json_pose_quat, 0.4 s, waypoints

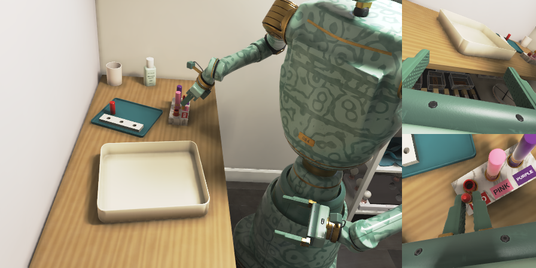R 213 -522 104, 26 -48 -83, -88 -48 0, 12. L 350 104 100, 51 -86 -7, -84 -51 19, 110. Camera 1052 468 904, -56 -58 -59, -76 64 9
{"right": {"position": [0.213, -0.522, 0.104], "rotation": [0.148, 0.825, -0.487, 0.247], "gripper": 0.012}, "left": {"position": [0.350, 0.104, 0.100], "rotation": [0.393, 0.668, -0.300, 0.556], "gripper": 0.110}}

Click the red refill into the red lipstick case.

{"right": {"position": [0.226, -0.546, 0.094], "gripper": 0.010}, "left": {"position": [0.350, 0.104, 0.099], "rotation": [0.392, 0.668, -0.299, 0.558]}}
